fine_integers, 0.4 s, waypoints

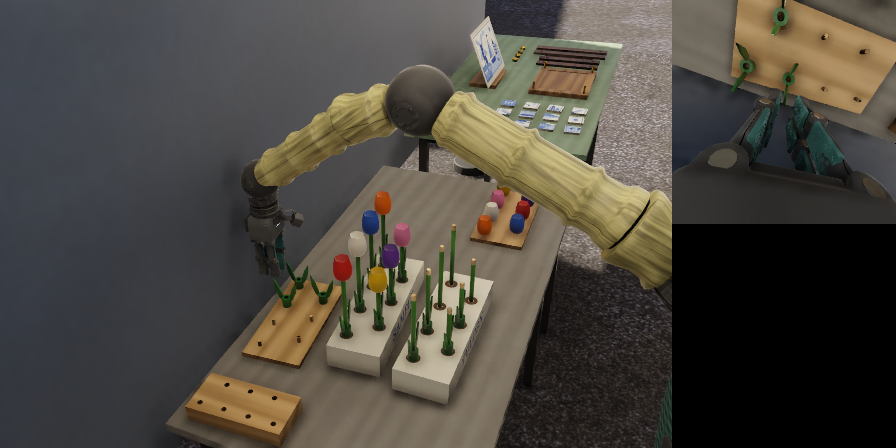R 786 -727 125, -1 0 -100, 38 93 0, 19. Base. Camera 619 574 1043, 1 -85 -53, -100 3 -5
78564,-72746,12537,-6002,-30763,-22,1898,0,0,0

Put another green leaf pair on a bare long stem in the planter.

79433,-73021,9030,-5993,-30811,-9,1900,3,1,4
